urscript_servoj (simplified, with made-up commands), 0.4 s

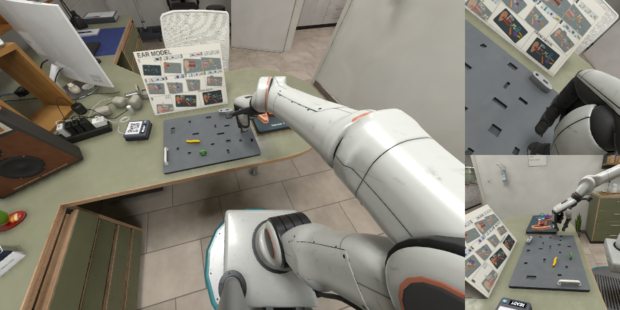R joints -10 -19 133 0 33 -22, 497 116 102, 3 1 -100, 96 29 3, 4, tips 21 48 177, 23 85 178, 9 62 106, -14 57 94, -30 55 85. Torso joints 297. Camera 11 157 602, 56 0 -83, 0 -100 0
servoj([-0.1749, -0.3402, 2.3150, 0.0075, 0.5724, -0.3766])
rq_move(247)
set_thumb([0.021, 0.048, 0.177])
set_index([0.023, 0.085, 0.178])
set_middle([0.009, 0.062, 0.106])
set_ring([-0.014, 0.057, 0.094])
set_little([-0.030, 0.055, 0.085])
set_torso([0.297])

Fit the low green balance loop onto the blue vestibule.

servoj([-0.5280, -0.3861, 2.3537, -0.5203, 0.6186, 0.3952])
rq_move(248)
set_index([0.022, 0.085, 0.178])
set_middle([0.009, 0.061, 0.105])
